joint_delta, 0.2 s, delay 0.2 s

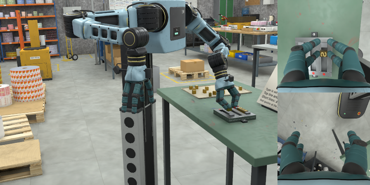R joints 91 147 -103 138 -100 83 82, 151 -482 1070, 0 0 -100, 0 100 0, 112, tips 19 -66 131, 19 66 131, -19 66 131, -19 -66 131. L joints 39 40 -85 123 21 -72 128, 353 39 934, 37 -23 -90, -73 -67 -13, 15, tips 19 16 131, 19 -16 131, -19 -17 131, -19 16 131. Torso joints 857. Base. Camera 627 -1361 1369, -46 85 -25, 88 46 -4

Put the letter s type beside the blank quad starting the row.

Rt500500500i500500500m500500500r500500500 L495498499489492511501499t500500500i500500500m500510497r500491497 B500500500
